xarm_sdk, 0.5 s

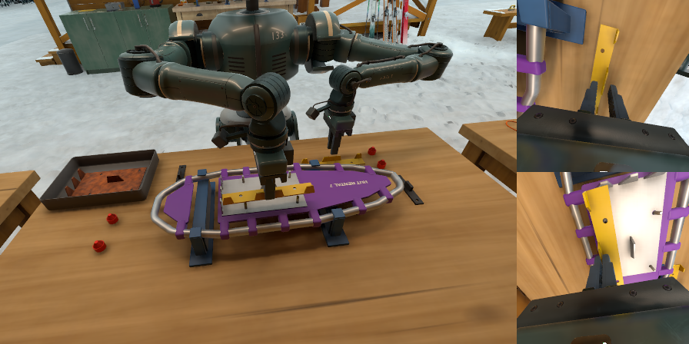R 543 -24 133, -1 1 -100, -100 -4 1, 2. L 302 204 58, 0 0 -100, -100 1 0, 20. Base. Camera 917 -69 501, -77 5 -64, 10 99 -4
right.set_servo_cartesian([542.6, -24.4, 133.0, 179.7, 0.4, -87.7])
right.set_gripper_position(15)
left.set_servo_cartesian([302.3, 204.2, 58.1, 179.9, -0.1, -90.5])
left.set_gripper_position(158)
base.move(0.0, 0.0, 0.0)

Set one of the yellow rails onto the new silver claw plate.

right.set_servo_cartesian([542.4, -17.4, 119.0, 179.8, 0.3, -89.7])
right.set_gripper_position(3)
left.set_servo_cartesian([297.9, 210.0, 44.3, 179.8, 0.1, -90.5])
base.move(-0.1, 0.0, 0.0)
